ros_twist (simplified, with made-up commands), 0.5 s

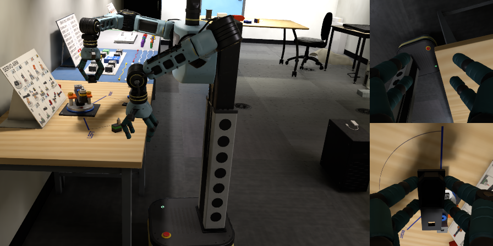R 488 -21 216, 0 0 -100, 97 25 0, 28, tips 18 -22 130, 19 22 131, -19 22 131, -19 -22 131. L 281 435 137, -6 -17 -98, 94 -34 0, 54, tips 19 35 131, 19 -35 131, -19 -35 131, -19 35 131. Base. Camera 315 1659 674, -14 -92 -37, -99 13 6

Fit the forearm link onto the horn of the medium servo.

right_twist: {linear: {x: -0.002, y: 0.004, z: 0.001}, angular: {x: 0.00, y: 0.00, z: 0.00}}
right_gripper: {position: 0.013}
right_thumb: {thumb_x: 0.000, thumb_y: 0.000, thumb_z: 0.000}
right_index: {index_x: 0.000, index_y: 0.000, index_z: 0.000}
right_middle: {middle_x: 0.000, middle_y: 0.000, middle_z: 0.000}
right_ring: {ring_x: 0.000, ring_y: 0.000, ring_z: 0.000}
left_twist: {linear: {x: -0.002, y: 0.004, z: -0.001}, angular: {x: 0.00, y: 0.00, z: 0.00}}
left_gripper: {position: 0.054}
left_thumb: {thumb_x: 0.000, thumb_y: 0.000, thumb_z: 0.000}
left_index: {index_x: 0.000, index_y: 0.000, index_z: 0.000}
left_middle: {middle_x: 0.000, middle_y: 0.000, middle_z: 0.000}
left_ring: {ring_x: 0.000, ring_y: 0.000, ring_z: 0.000}
cmd_vel: {linear: {x: 0.000, y: -0.001}, angular: {z: -0.001}}
